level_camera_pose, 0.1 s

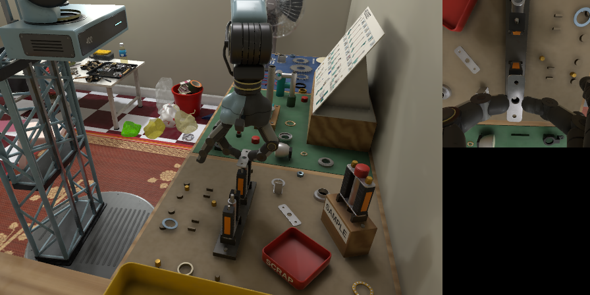R 58 464 682, 0 100 -1, -96 0 27, 16, tips 0 -22 158, 30 101 173, 0 18 160, -30 101 173. Base. Camera 1359, 0 54 84, 100 0 0
R515616420500600499404500527016t500500500i500500500m500500500r500500500 B500500500

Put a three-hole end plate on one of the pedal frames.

R515618421500600499404500527001t500504499m500495498
